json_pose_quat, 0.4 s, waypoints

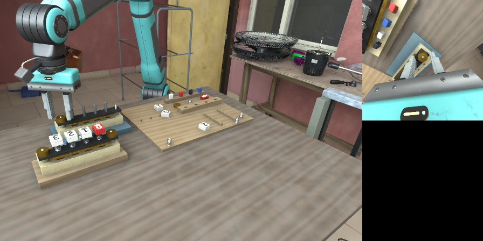R 394 -694 81, -1 0 -100, -79 -62 0, 37. Camera 1017 -971 402, -55 69 -47, 77 64 5
{"arm": {"position": [0.394, -0.694, 0.081], "rotation": [0.001, 0.899, -0.438, -0.002], "gripper": 0.037}}

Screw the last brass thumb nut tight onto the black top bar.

{"arm": {"position": [0.402, -0.660, 0.150], "rotation": [0.002, 0.955, -0.296, -0.001]}}
